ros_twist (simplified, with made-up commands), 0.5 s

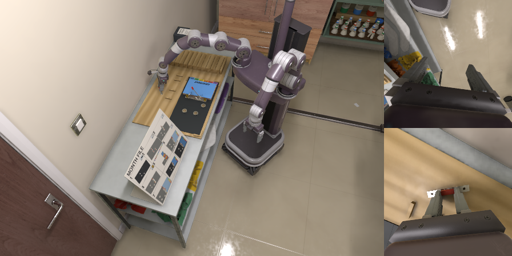R 519 -533 29, 23 -9 -97, -39 -92 0, 31. L 403 228 113, 0 0 -100, 0 100 0, 94. Base. Camera 1205 740 1482, -34 -47 -81, -75 66 -6

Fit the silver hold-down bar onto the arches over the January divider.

right_twist: {linear: {x: -0.035, y: 0.026, z: 0.075}, angular: {x: 0.00, y: 0.06, z: 0.14}}
right_gripper: {position: 0.000}
left_twist: {linear: {x: 0.000, y: 0.000, z: 0.000}, angular: {x: 0.00, y: 0.00, z: 0.00}}
left_gripper: {position: 0.094}
cmd_vel: {linear: {x: 0.000, y: 0.000}, angular: {z: 0.000}}
